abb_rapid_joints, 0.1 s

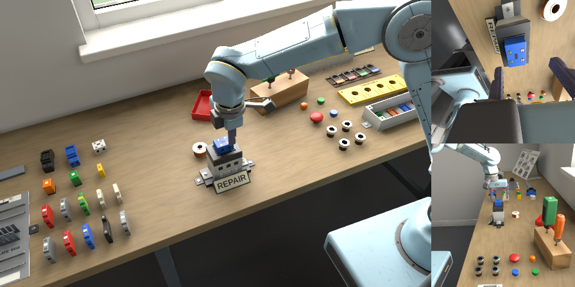R joints -33 27 25 92 -33 75 -54, 390 394 152, 0 0 -100, 100 7 0, 71. Torso joints 398. Base. Camera -157 584 727, 68 -19 -71, -32 -95 -6
MoveAbsJ [-32.7,27.0,24.7,92.3,-32.9,74.6,-54.3], vmax, fine, tool0;
g_MoveTo 70.6;
Set_torso [398.3];
Set_base [0.0,0.0,0.0];

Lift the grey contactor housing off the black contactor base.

MoveAbsJ [-34.1,27.6,24.8,92.2,-32.9,74.4,-52.5], vmax, fine, tool0;
Set_base [0.1,-0.1,0.0];
